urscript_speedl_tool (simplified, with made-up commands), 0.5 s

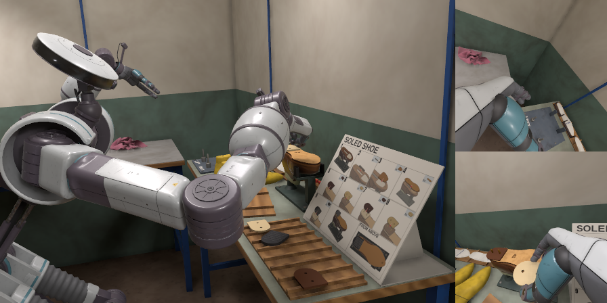R 187 309 1329, -17 77 62, 97 0 26, 35, tips 22 19 153, 22 94 155, 9 56 79. L -351 136 1896, 80 58 -15, 5 -31 -95, 119, tips 21 14 152, 30 -130 154, 6 -130 154. Base. Camera 531, -1 23 97, 100 6 0

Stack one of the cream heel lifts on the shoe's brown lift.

right: speedl(in_tool([0.178, 0.092, 0.114, 0.00, 0.00, 0.00]), a=5)
right: rq_move(212)
right: set_thumb([0.000, 0.000, 0.000])
right: set_index([0.000, 0.000, 0.000])
right: set_middle([0.000, 0.000, 0.000])
left: speedl(in_tool([0.000, 0.000, 0.000, 0.00, 0.00, 0.00]), a=5)
left: rq_move(0)
left: set_thumb([0.000, 0.000, 0.000])
left: set_index([0.000, 0.000, 0.000])
left: set_middle([0.000, 0.000, 0.000])
set_base([0.000, 0.000, 0.000])
